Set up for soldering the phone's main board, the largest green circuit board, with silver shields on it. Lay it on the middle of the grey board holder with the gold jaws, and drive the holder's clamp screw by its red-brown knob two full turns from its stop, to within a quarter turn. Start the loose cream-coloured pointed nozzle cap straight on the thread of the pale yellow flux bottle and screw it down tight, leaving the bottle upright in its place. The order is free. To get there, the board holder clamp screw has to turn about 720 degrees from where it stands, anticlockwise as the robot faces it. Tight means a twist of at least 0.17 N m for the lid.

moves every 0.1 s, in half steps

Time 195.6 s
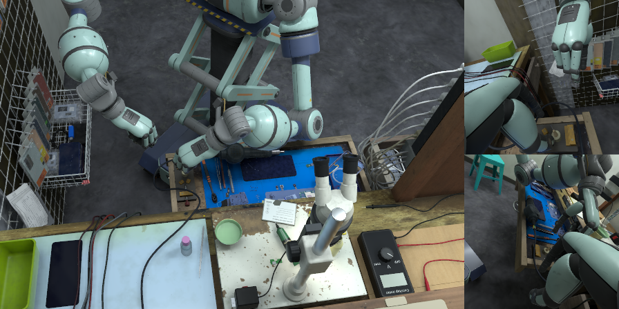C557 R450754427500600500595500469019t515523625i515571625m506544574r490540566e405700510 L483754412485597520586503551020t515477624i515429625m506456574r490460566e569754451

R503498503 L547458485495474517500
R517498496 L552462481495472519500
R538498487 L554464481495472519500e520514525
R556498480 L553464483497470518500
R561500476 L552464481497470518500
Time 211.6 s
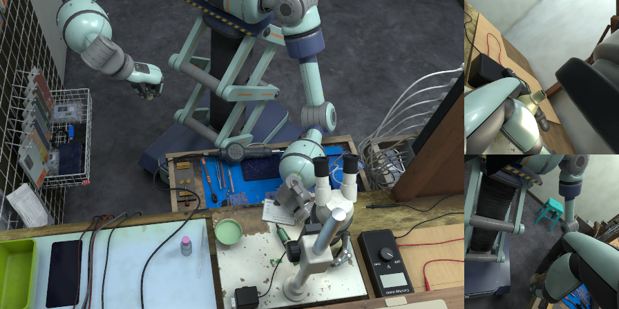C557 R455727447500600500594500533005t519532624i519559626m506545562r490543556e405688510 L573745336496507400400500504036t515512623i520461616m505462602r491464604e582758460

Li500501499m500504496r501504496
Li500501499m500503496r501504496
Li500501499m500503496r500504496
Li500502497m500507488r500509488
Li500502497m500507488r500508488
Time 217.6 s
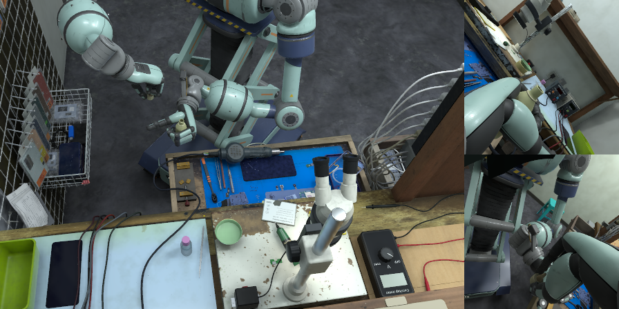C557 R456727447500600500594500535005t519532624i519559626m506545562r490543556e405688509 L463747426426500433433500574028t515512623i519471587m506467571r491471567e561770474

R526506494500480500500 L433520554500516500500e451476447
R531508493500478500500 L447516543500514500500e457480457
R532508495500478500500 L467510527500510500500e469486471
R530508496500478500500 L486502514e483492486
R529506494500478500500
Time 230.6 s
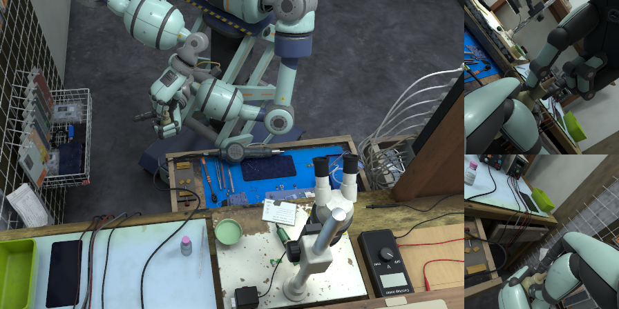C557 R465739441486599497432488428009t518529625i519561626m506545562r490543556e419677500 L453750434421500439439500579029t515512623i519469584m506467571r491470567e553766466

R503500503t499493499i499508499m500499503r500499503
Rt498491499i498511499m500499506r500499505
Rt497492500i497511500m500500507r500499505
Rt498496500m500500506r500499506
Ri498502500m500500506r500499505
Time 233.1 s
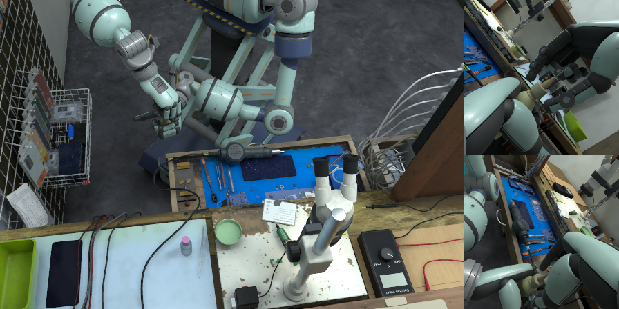C557 R466739440492600498584506446023t515520624i515573625m506544574r490540566e398683516 L453750434421500439439500579029t515512623i519469584m506467571r491470567e553766466

R503500503507428502500
R503500503507418502500
R505498503507412502500
R507498505507412502500
R505498503506422501500
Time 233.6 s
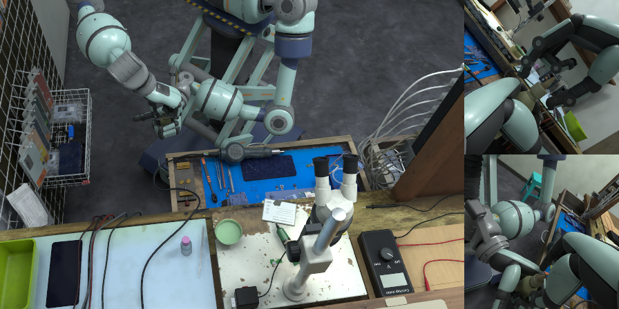C557 R466739440491600498598509517023t515520624i515573625m506544574r490540566e409694506 L453750434421500439439500579029t515512623i519469584m506467571r491470567e553766466

R503498503506442501500
R503498503503464500500
R503498503501482502500
hold
hold
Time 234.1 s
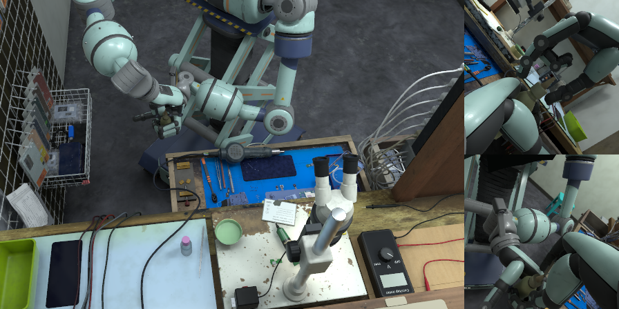C557 R467739440492600499591508540023t515520624i515573625m506544574r490540566e417694501 L453750434421500439439500579029t515512623i519469584m506467571r491470567e553766466

R498498504t500502500i500498500
R497498505t500504500i500495500
Rt500504500
R500500503t500504500i500495500
Rt500504500i500495500
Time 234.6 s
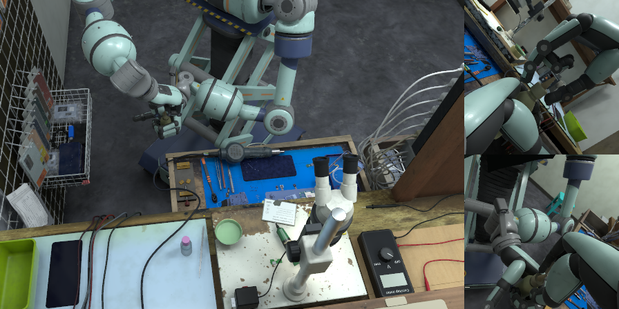C557 R466739440492600499591508540016t515525624i515568626m506544574r490540566e416694501 L453750434421500439439500579029t515512623i519469584m506467571r491470567e553766466

Ri500495500
Rt500504500i500495500
Rt500504500i500495500
Rt500504500i501494500
Rt500504500i501494500
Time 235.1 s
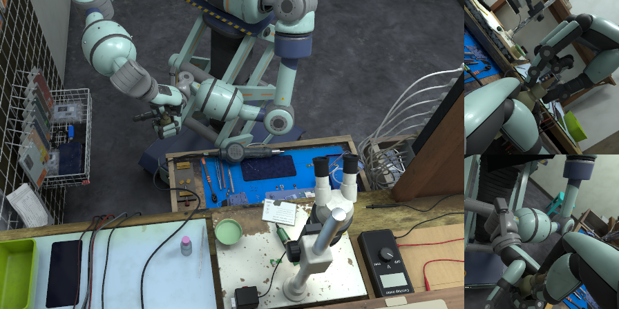C557 R466739440492600499591508540007t515530624i516561626m506544574r490540566e416694501 L453750434421500439439500579029t515512623i519469584m506467571r491470567e553766466

Rt499500500i500498500
Rt501515495i502484494m500500499r500500499
Rt503531487i505470484m500500497r500500497
Rt506541479i509461476
Ri508463477m500500497r500500497
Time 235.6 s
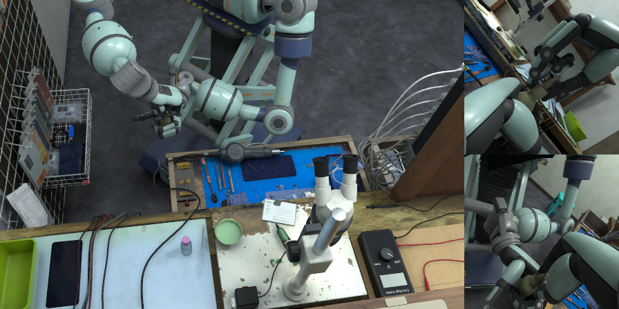C557 R466739440492600499591508540003t514532624i516557625m507544571r490540563e416694501 L453750434421500439439500579029t515512623i519469584m506467571r491470567e552766466

R501498504498504501500t506536482i507466480m500500497r500500497
R501498504498510501500t506535483i507467481m500500497
R500498503497526500500t505528488i505473487m500500497r500500497e486498509
R500498503496542498500t506531486i506469484m500500497r500501497
R498498504494558499500t508535483i507466480m500500497
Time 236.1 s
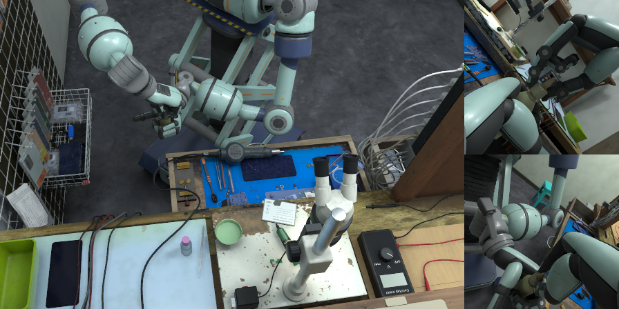C557 R466739440492600498598509518002t513534623i516558625m507544567r490541559e412693504 L453750434421500439439500579029t515512623i519469584m506467571r490470567e552766466

R498498504493570501500t509538480i508463477m500500497r500501498
R498498501493580501500m500500497r500501498
R500498503492584499500e456486541
R500498503493582498500m500501498r500501499
R501498504493576498500
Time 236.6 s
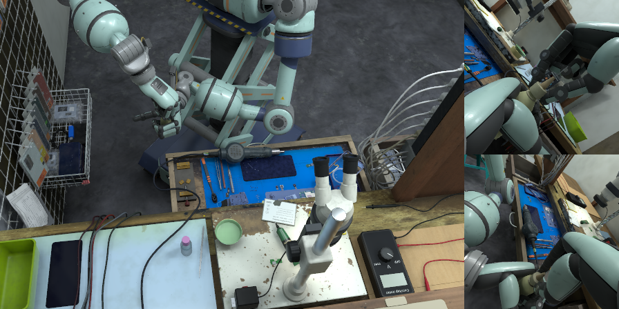C557 R465740440491600499586507449002t513534623i516557625m507545563r490542556e399690515 L453750434421500439439500579029t515512623i519469584m506467571r490470567e552766466

R501498504492574499500
R501498504493572501500e492496509
R504498505494572499500e497530500
R504498505493576498500t510538480r500501499e506538492 Le493498495
R504498505493576498500
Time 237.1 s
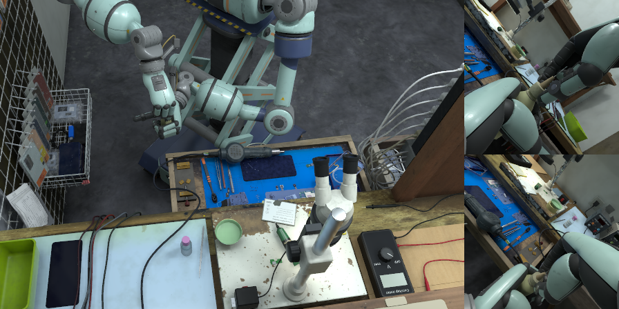C557 R465740440492600499535502406002t513534623i516557625m507545563r490543556e397690517 L453750434421500439439500579029t515512623i519469584m506467571r491470567e553766466

R504496505493570501500
R505498503494562499500
R505498503494554499500
R505498503494548499500
R505498503496544501500
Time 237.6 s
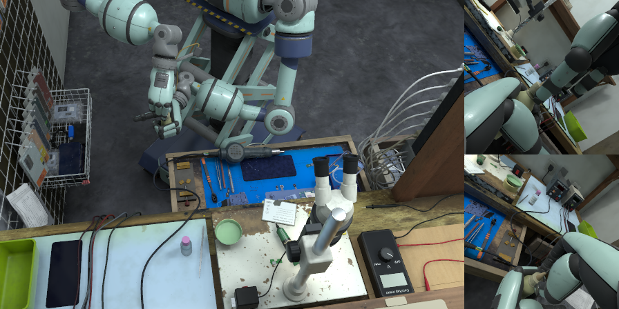C557 R465740440492600498485497401002t512534623i516557625m507545563r490543555e403691512 L453750434421500439439500579029t515512623i519469584m506467571r491471567e553766466

R505496503497540500500t512537480i508464478
R505496503497536500500e522500479
R504498502497528500500
R504498502498516501500t514537480i508464478
hold
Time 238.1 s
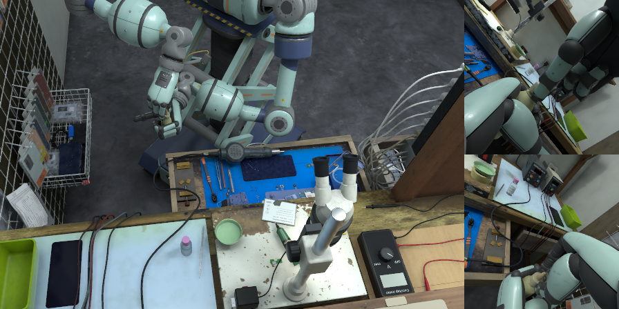C557 R465740441491600498462495408001t511535623i516557625m507545563r490543555e408691507 L453750434420500439439500580029t515512623i519469584m506467571r491471566e553767465

hold
R504498502500494500500t513533484i507468482
R504498502502486499500t505515495i502486494
R504498502502480499500t499500500i500501500
R504496502501480502500t499500500
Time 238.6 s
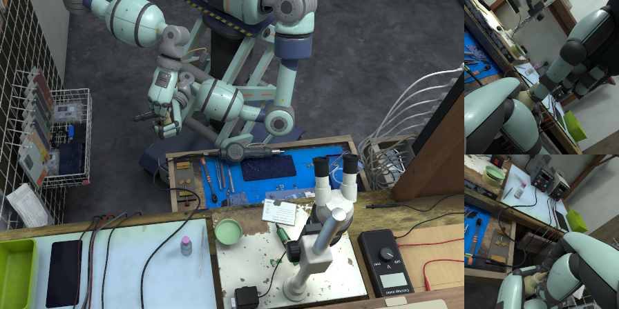C557 R465740441492600498472496404005t510533623i516560625m507545563r490543555e406691508 L453750434420500440440500580029t515512623i519469584m506467571r491471566e553767465

R504496502501484502500t500500499
R506498501502484499500t501500499i500499499
R506498501503474500500t501499499i500500499
R504498502503462500500t503496500i500505499m500500502r500499502
R503498503506444501500t504493501i499508500m500498504r500498506
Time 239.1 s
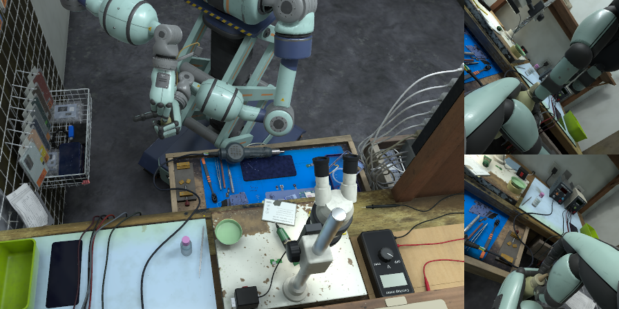C557 R466739440491600498498498400010t512529623i516563625m507545564r490543556e403691511 L453750434421500439439500579029t515512623i519469584m506467571r491471566e553767466

R503498503507428499500t505494501m500498509r500498507e468502531
R501498502506424501500t502497501i499504501m500499507r500498507
R503500503506430501500t501500501m499500507r500499505
R503500503504446499500m499501507
R504498502503464500500m499501508r500500502
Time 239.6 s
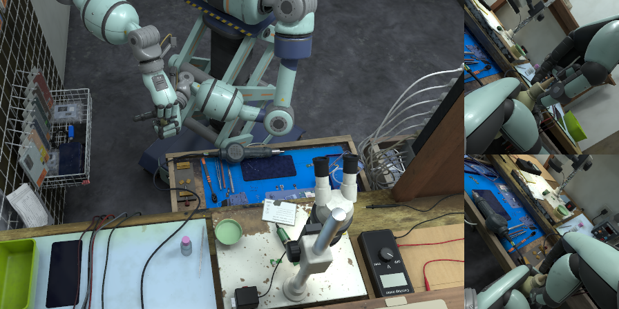C557 R466739440492600498554503416016t515525624i515569626m506543574r490540565e397691518 L453750434421500439439500579029t515512623i519469584m506467571r491470567e553767466

R503500503501482502500m500502507
hold
Rm500501503
Rm500501501
hold
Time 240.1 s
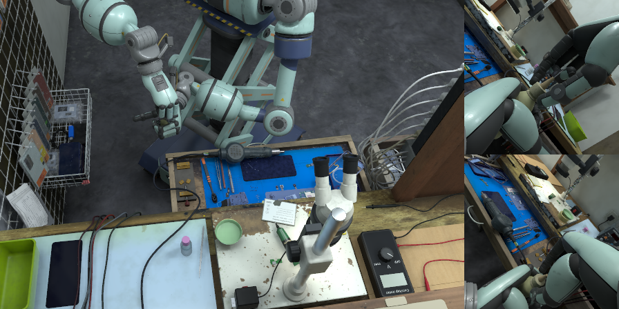C557 R466739440492600498558503418016t515525624i515569626m506544579r490540566e397691518 L453750434421500439439500579029t515512623i519469584m506467571r491470567e552767466

Rm500500498
hold
Rm500499499
Rm500500499
Rm500500499
Rm500500498
hold
Rt500504500i500496500m500499498
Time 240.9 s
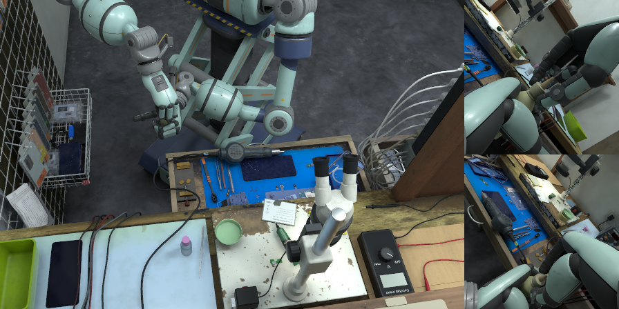C557 R466740440491600498558504418016t515525624i515568626m506544576r490540566e397691518 L453750434421500439439500579029t515512623i519469584m506467571r491470567e552767466

Rt500505500i500494500
Rt500505500i500494500
Rt500505500i501494500m500500499
Rt500500499i501494500
Rt500499500i501494500
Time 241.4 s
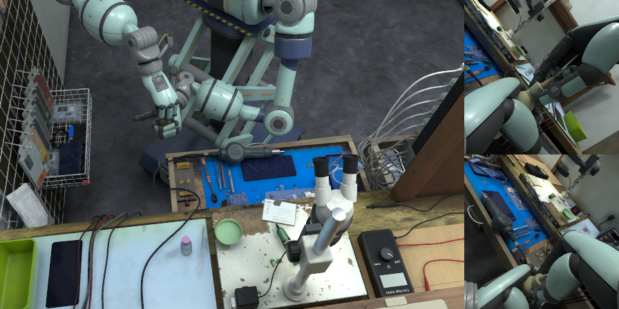C557 R466740440491600498558504418007t515530625i516561626m506544575r490540566e397691518 L453750434421500439439500579029t515512623i519469584m506467571r491470567e552767466

Rt501509497i501492497
Rt503526491i504477490m500500497r500500498
Rt505539482i507466480r500500497 L501498502
Rt504531487i505472486m500500497
Rm500500497r500500497
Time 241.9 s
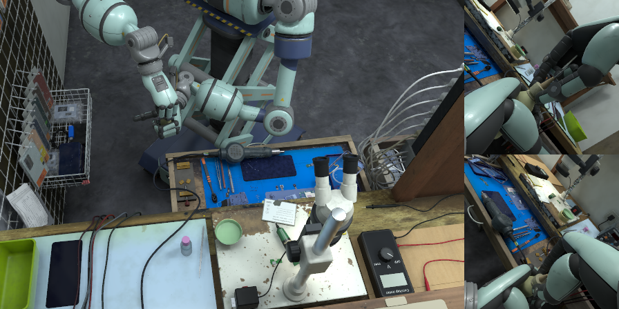C557 R466740440491600498558504418004t514532624i516558625m506544573r490540563e397691518 L453750434421500439439500579029t515512623i519469584m506467571r491470567e552767466

Rm500500497r500500497
Rm500500497
Rm500500497r500500497
hold
Rt505530487m500500497r500501497
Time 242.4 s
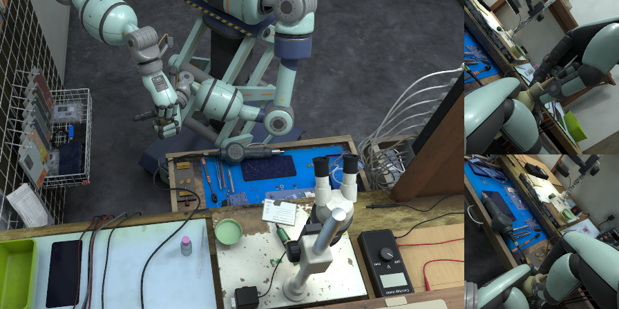C557 R466740440491600498558504418004t514532624i517558625m506544569r490541559e397691518 L453750434421500439439500579029t515512623i519469584m506467571r491470567e552767466

hold
hold
R503498503500504500500t506530487m500500497r500501499
R503498503499510498500
R503498503497520500500
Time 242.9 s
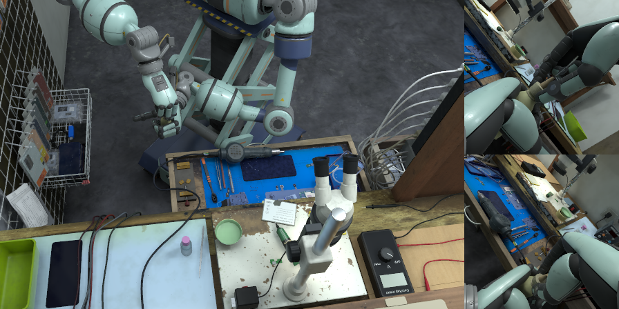C557 R466740440492600498553503416005t514532624i517558625m506545566r490542557e397691518 L453750434421500439439500579029t515512623i519469584m506467571r491470567e552767466

R501498502497528500500m500500497r500501499
R501498502498532501500e507498489
R503498503496532501500t508534485i505469484m500500497
R504498502496534501500t509537482i507466481
R503498503497534500500t510541479i507463477
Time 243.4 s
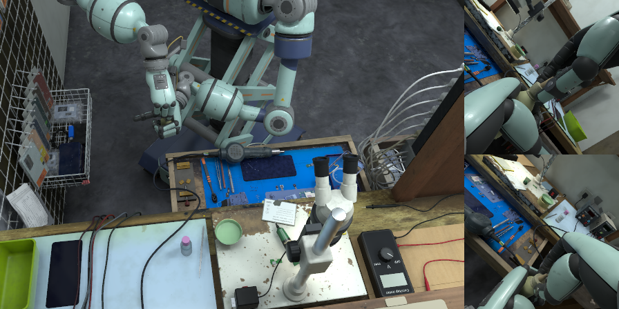C557 R466740440492600498526500404004t511532624i516558625m506545563r490543556e398690516 L453750434421500439439500579029t515512623i519469584m506467571r491470566e553767466

R503498503498526501500 Li500500499
R503498503498512501500t513541479i508464478
Li500499498
Li500499498
Rt515541478 Li500499498
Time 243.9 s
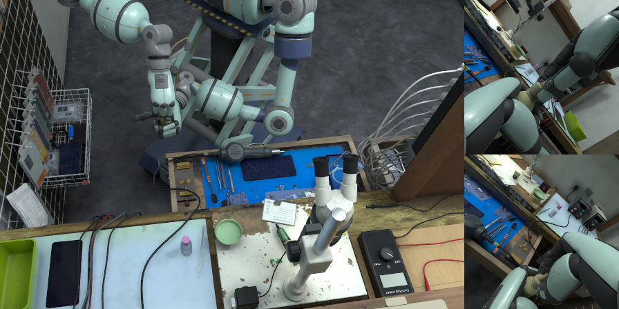C557 R466740440491600498518499402003t510533624i517557625m506545563r490543556e399690515 L453750434421500439439500579030t515512623i519468581m506467571r491470566e553767466

Li500500498
hold
hold
R503496503t516541478
hold
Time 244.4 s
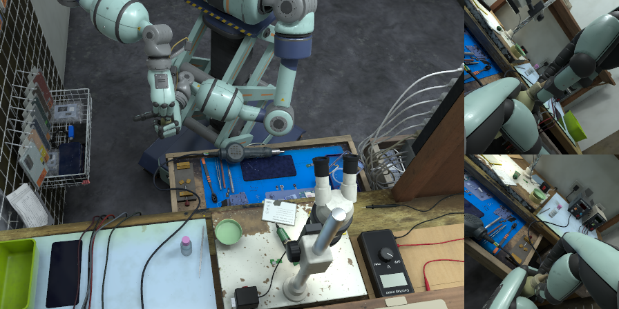C557 R466740440491600498519499402003t511533624i517557625m506545563r490543556e399690515 L453750434420500439439500580029t515512623i519468580m506467570r491470566e553767466

hold
hold
R504498502500512500500
R503498500499524498500t517541477i508465479
R504498502497530500500e513502484
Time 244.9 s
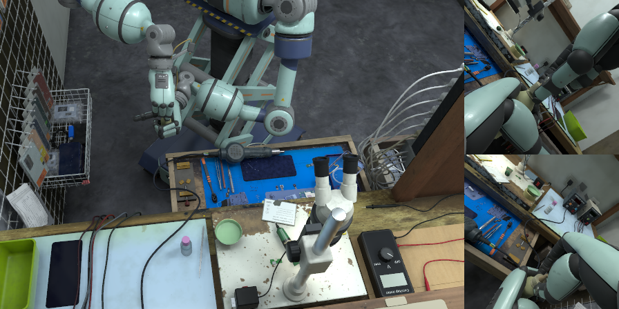C557 R466740440492600498508499400004t512532624i516558625m506545563r490543556e400690514 L453750434420500440440500580029t515512623i519469580m506467570r491470566e553767466

R501498502498530501500
R501498502498526501500
R501498502497522500500
hold
R503498503498506501500
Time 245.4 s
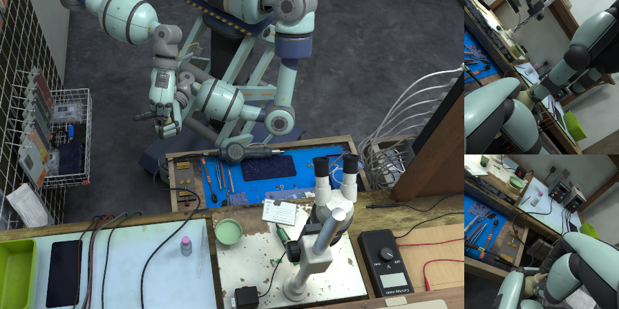C557 R465740440492600498491497400004t512532624i516557625m506545563r490543556e403690511 L453750434420500440440500580029t515512623i519469580m506467570r491471565e553767465

hold
hold
R504498502498522501500
R504498502497546500500
R504498502494556499500e536506468
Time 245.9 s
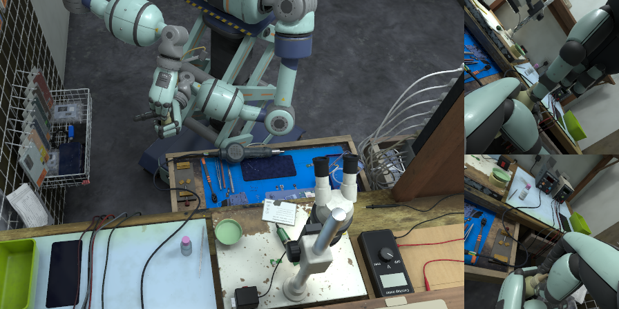C557 R465740441492600499470496405003t510533623i516557625m506545563r490543556e406690509 L453750434420500440440500580029t515512623i519469580m506467570r491471565e553767465

R504498502494552499500t518541477i508466480
R504496502496532501500
hold
R501498502500504500500
hold
